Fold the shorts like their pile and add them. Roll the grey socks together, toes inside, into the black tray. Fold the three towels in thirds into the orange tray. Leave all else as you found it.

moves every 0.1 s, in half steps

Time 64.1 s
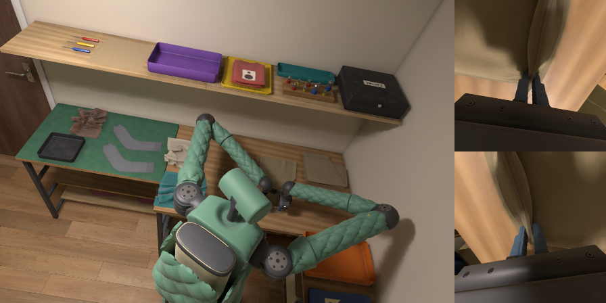C546 R638880500500600500510500599013e718763425 L603880503501600500490500401009e511794583

L496506501502500502497
L498506502502500502497
L496506499500500502497
R500504502 L496506499500500500497
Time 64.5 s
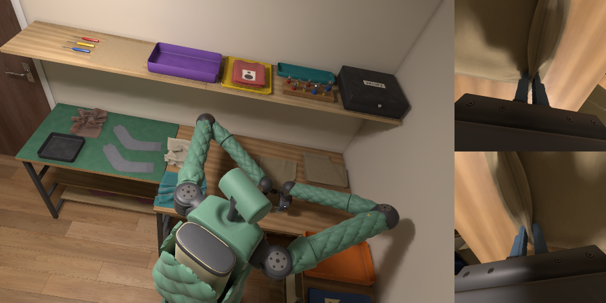C546 R638880500499600500510500599013e718763425 L603880503500600500490500401009e511794583

L496506501500500500497
L496506501500500502497
R500504500 L496506499502500502497
L496506499502500502497
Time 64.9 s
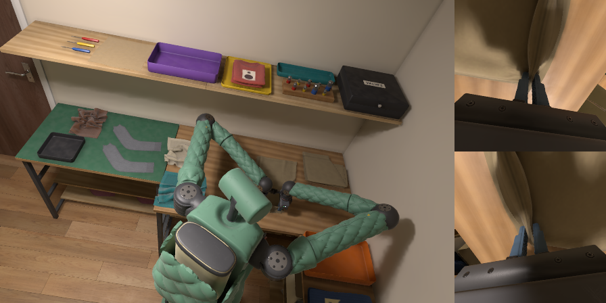C546 R638880501499600500510500599013e718763426 L603880503501600500490500401009e511794583

L498506502500500502497
R500498502 L497500504
R501490506 L497492506
R500478510 L498480510502500500497
